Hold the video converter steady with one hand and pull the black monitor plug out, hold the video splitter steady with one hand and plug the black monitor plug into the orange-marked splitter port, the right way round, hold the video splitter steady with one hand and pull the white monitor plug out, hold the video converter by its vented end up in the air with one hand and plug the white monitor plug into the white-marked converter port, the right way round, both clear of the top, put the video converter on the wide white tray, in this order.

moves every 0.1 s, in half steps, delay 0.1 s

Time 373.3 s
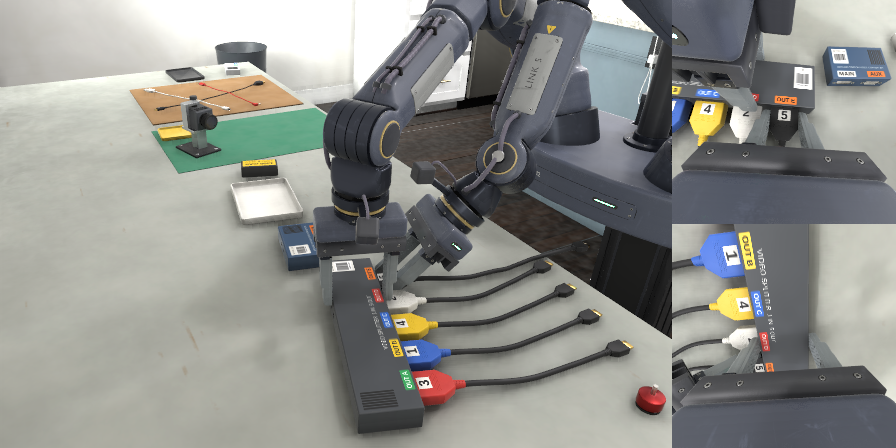C530 R509617401501600500401501486070e551528460 L519620415434574490485500599039e585510453

hold
L504496500
L513486501
L522476500
L528468495501498502500
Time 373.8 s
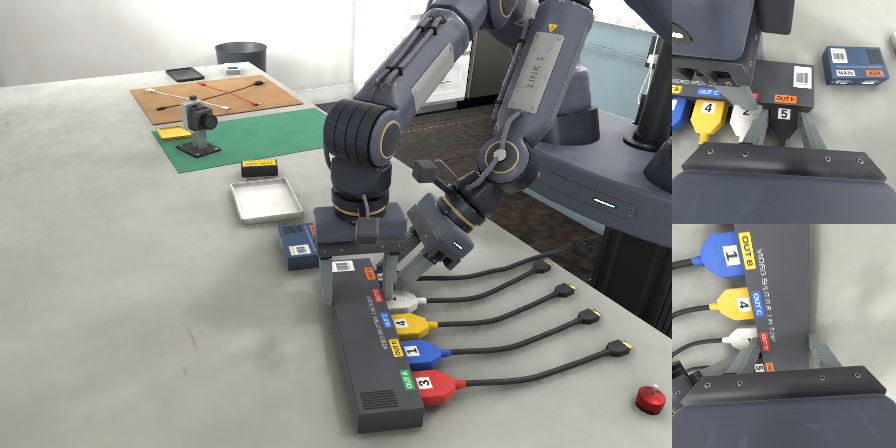C530 R509617401501600500401501486070e551528460 L521618415434574490485500599044e587507453

R502498499 L529472481501498502497
L524480459
L518492445499500498500e498494455
L512498447e496500458
L508500462e497500467
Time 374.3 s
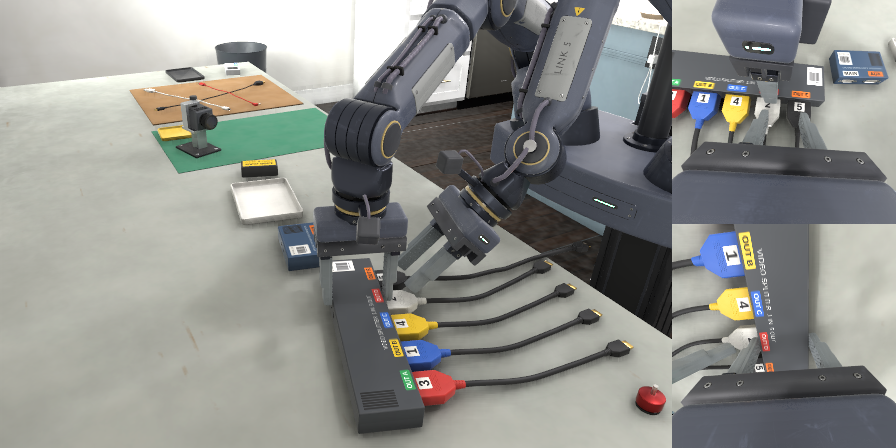C530 R509617401501600500401501486070e551528460 L526614406434574490484500599040e589503446

L504498483
hold
hold
L503500501
hold
hold
